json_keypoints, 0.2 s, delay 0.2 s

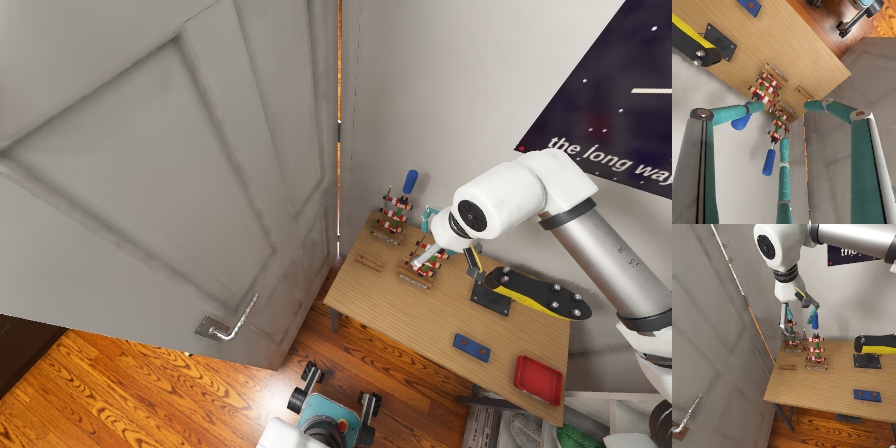R 553 -67 416, 25 5 -97, -12 99 2, 70, tips 0 -41 199, 36 21 199, -36 21 199. Base. Camera 212 21 985, 46 21 -86, 40 -91 0
{"arm": {"points": [522.6, -73.3, 532.0, 557.7, -111.5, 414.9, 547.3, -22.4, 417.0], "thumb": [0.0, -40.9, 199.4], "index": [35.5, 20.6, 199.3], "middle": [-36.0, 21.2, 199.4]}, "base": [0.0, 0.0, 0.000]}

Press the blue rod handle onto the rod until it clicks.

{"arm": {"points": [516.8, -70.4, 532.5, 551.4, -108.3, 415.1, 540.9, -19.2, 417.5], "thumb": [0.0, -41.0, 199.3], "index": [35.3, 20.7, 198.9], "middle": [-36.7, 21.5, 199.2]}}
